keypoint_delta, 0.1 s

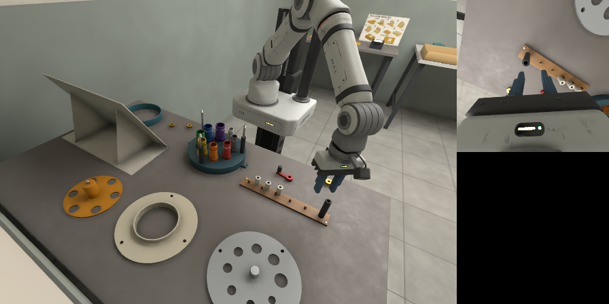R 294 459 419, 0 100 1, -100 0 -10, 35. Base. Camera 578, 3 63 77, 100 -5 0

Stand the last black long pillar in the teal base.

R514508485500500503501501493 B500500500
